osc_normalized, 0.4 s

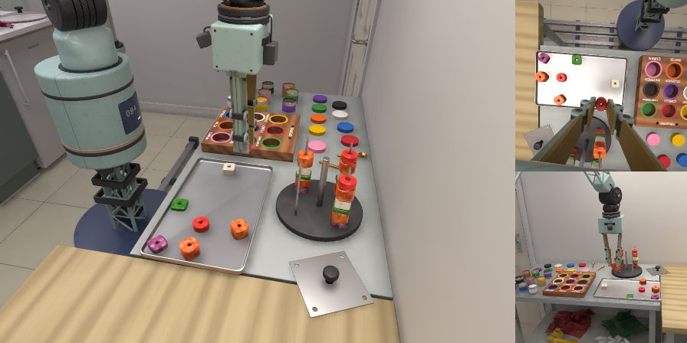R 631 -376 1001, -1 0 -100, 8 100 0, 29. Camera 768 -981 1365, -14 79 -59, 98 18 1

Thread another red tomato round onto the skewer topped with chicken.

[0.509, 0.016, 0.291, 0.000, 0.000, 0.000, 0.70]
